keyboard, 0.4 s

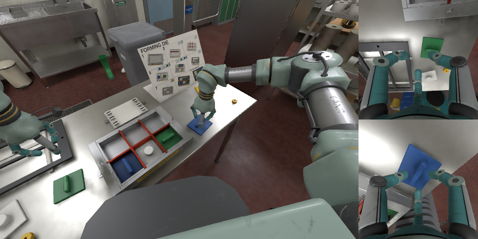R 110 539 453, 0 100 0, 74 0 -68, 50, tips 0 -33 147, 28 16 147, -29 17 147. L -426 422 234, 0 100 0, 91 0 -41, 47, tips 0 32 146, 27 -16 146, -27 -16 146. Base. Head -12 50. Camera 592, 0 77 64, 100 0 0

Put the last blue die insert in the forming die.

R> f16 w1 z2 L> x1
